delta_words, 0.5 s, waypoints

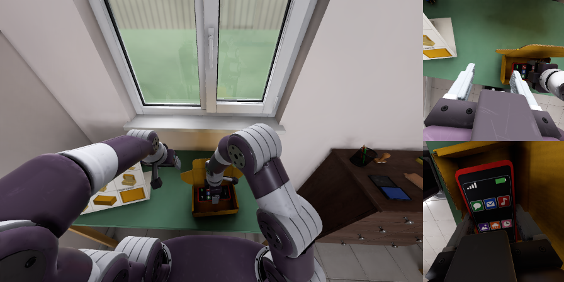R 14 673 329, 0 100 0, -9 0 100, 75. L -168 453 335, 1 93 38, 100 -1 -3, 68. Base. Camera 1519, 0 69 72, 100 0 0

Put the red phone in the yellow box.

R right 1 down 38 tipaway 0 close 4 L right 1 tipaway 0 B500500500
